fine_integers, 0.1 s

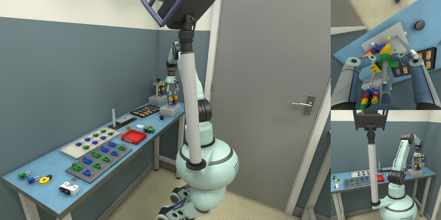R 326 -440 166, -2 0 -100, 86 51 -2, 30, tips 0 -23 145, 20 11 146, -21 12 146. Base. Camera -291 897 597, 41 -84 -36, -89 -45 3
32594,-43976,16581,-15406,-27183,198,3042,0,-2280,14531,1978,1104,14583,-2118,1164,14625,0,0,0

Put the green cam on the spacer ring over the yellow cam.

32591,-43971,16274,-15411,-27172,189,1577,0,-982,13965,197,274,13684,-48,90,13583,-2,-14,0
